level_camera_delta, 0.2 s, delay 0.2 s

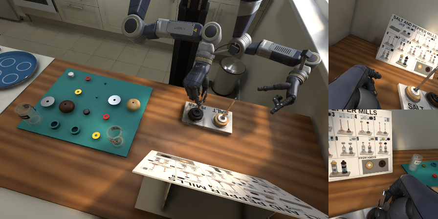R 175 497 394, 30 88 -36, -76 0 -65, 2, tips 15 34 124, 16 58 126, 7 44 69, -10 41 61, -21 40 56. L 458 512 429, -86 50 -10, -11 0 99, 72, tips 15 12 123, 15 -106 124, 6 -44 74, -10 -40 66, -22 -39 59. Base. Camera 1463, 6 82 57, 100 -7 0

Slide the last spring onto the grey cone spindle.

R499550501500500500498t500504499i501495499m500500500r500500501l500500500 L500500500500500500499t500500500i500500500m500500500r500500500l500500501 B500500500
